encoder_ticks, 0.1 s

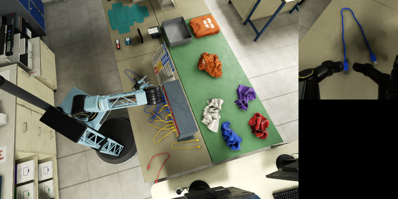R joints 59 78 34 118 -23 -5 0, 592 -73 43, 36 47 -81, 88 -46 12, 21, tips 0 -23 158, 30 123 159, 0 21 160, -30 125 157. Torso joints 739. Camera -26 -639 1659, 30 22 -93, 48 -88 -5
2716,2933,2437,3387,1787,1986,2051,21,0,-23,158,30,123,159,0,21,160,-30,125,157,739

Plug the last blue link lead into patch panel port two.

2699,2930,2419,3446,1876,1809,2112,20,0,-23,157,30,125,157,0,21,160,-30,125,157,739
